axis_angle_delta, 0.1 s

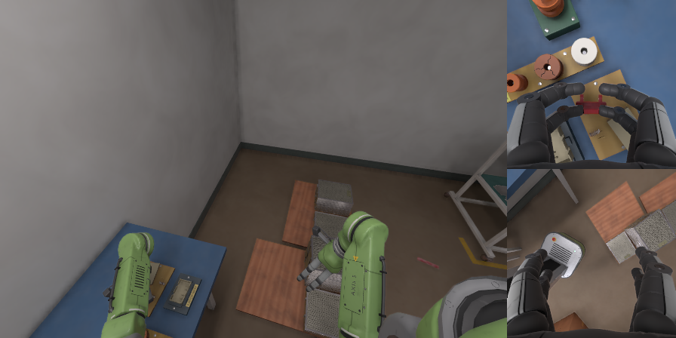R 366 -277 1012, 14 17 -97, 52 -85 -7, 126, tips 18 -74 147, 18 74 147, -18 74 147, -18 -74 147. L 431 339 870, -24 29 -93, 77 64 0, 17, tips 18 17 130, 18 -17 130, -18 -18 131, -18 18 131. Base. Camera 115 -16 1683, 74 -14 -65, -19 -98 0

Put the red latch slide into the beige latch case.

right position: 0.0 0.0 0.0; rotation: 0.33 -0.93 0.16 0.1
left position: 0.5 -1.5 0.1; rotation: 0.00 0.01 -1.00 10.0; gripper: 1.8; thumb: 0.0 0.0 0.0; index: 0.0 -0.1 0.0; middle: 0.0 0.4 -0.2; ring: 0.0 -0.4 -0.2
